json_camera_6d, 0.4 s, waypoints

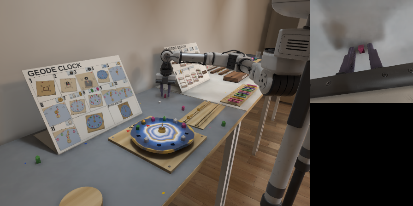R 61 -51 1179, -2 92 39, 99 7 -13, 28. Base. Camera 426, 1 -92 -38
{"arm": {"position": [0.061, -0.051, 1.179], "rotation": [0.144, -0.383, 0.913, 0.989, 0.071, -0.126], "gripper": 0.028}, "base": [0.000, 0.000, 0.000]}

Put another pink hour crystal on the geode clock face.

{"arm": {"position": [0.061, -0.051, 1.179], "rotation": [0.144, -0.383, 0.912, 0.989, 0.072, -0.126], "gripper": 0.000}, "base": [0.000, 0.000, 0.000]}
